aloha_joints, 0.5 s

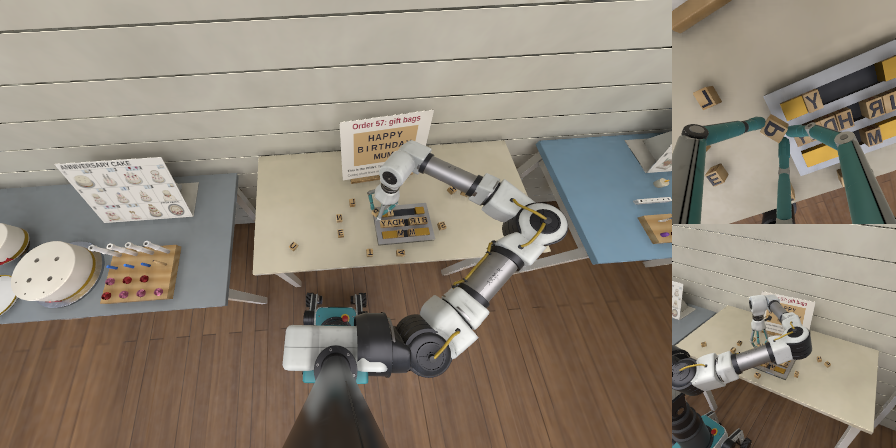R joints 116 49 -110 105 -77 84 10, 489 -171 66, -4 0 -100, -73 -68 3, 22, tips 0 -34 200, 8 5 200, -8 5 200. Torso joints 282. Base. Camera 115 -6 921, 36 1 -93, 1 -100 0
[2.019, 0.849, -1.913, 1.831, -1.342, 1.468, 0.175, 0.13, 0.000, -0.034, 0.200, 0.008, 0.005, 0.200, -0.008, 0.005, 0.200, 0.282, 0.000, 0.000, 0.000]

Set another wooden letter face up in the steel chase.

[2.051, 1.000, -1.971, 1.780, -1.360, 1.488, 0.624, 0.04, 0.000, -0.028, 0.199, 0.006, 0.000, 0.198, -0.006, 0.000, 0.198, 0.282, 0.000, 0.000, 0.000]
